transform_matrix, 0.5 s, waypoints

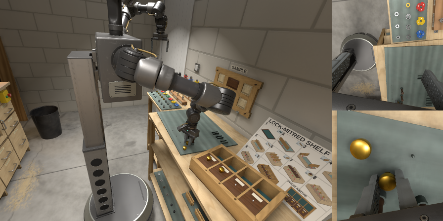R 434 -192 885, 0 1 -100, -34 94 0, 24. L 423 403 1371, 0 0 -100, 94 -33 0, 110. Base. Camera -40 -836 1519, 37 80 -47, 92 -38 8
right matrix: -0.939 -0.345 0.004 0.434 -0.345 0.939 0.005 -0.192 -0.006 0.004 -1.000 0.885; gripper: 0.024
left matrix: 0.331 0.944 -0.003 0.423 0.944 -0.331 -0.001 0.403 -0.002 -0.003 -1.000 1.371; gripper: 0.110
base: 0.000 0.000 0.000

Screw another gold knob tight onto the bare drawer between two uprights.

right matrix: -0.939 -0.345 -0.003 0.435 -0.345 0.939 0.001 -0.201 0.003 0.002 -1.000 0.934; gripper: 0.021
left matrix: 0.331 0.943 -0.003 0.423 0.943 -0.331 0.000 0.403 -0.001 -0.003 -1.000 1.372
base: 0.000 0.000 -0.001
